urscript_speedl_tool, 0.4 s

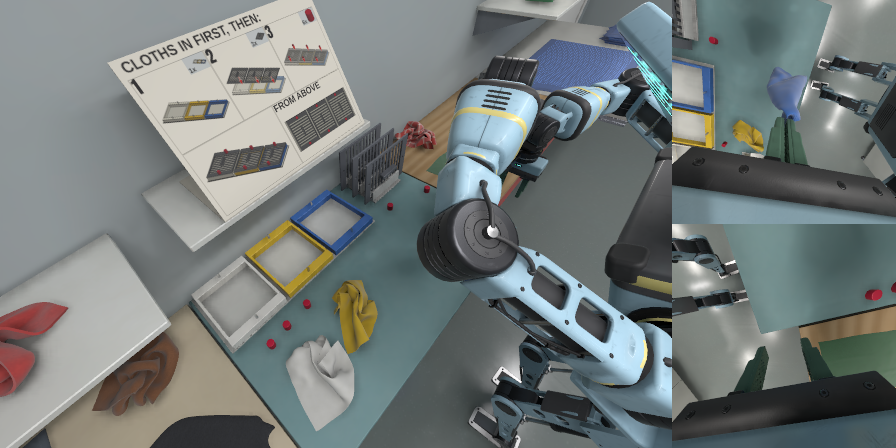R 470 673 670, 1 100 -1, -72 1 70, 46. L 266 461 503, 0 100 -2, 73 -1 -69, 2. Base. Camera 821, -7 76 65, 100 9 0

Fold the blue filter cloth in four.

speedl(in_tool([0.000, 0.000, 0.000, 0.00, 0.00, 0.00]), a=5) # right
rq_move(148) # right
speedl(in_tool([0.086, -0.010, 0.016, 0.02, -0.01, 0.02]), a=5) # left
rq_move(254) # left
set_base([0.000, 0.000, 0.000])
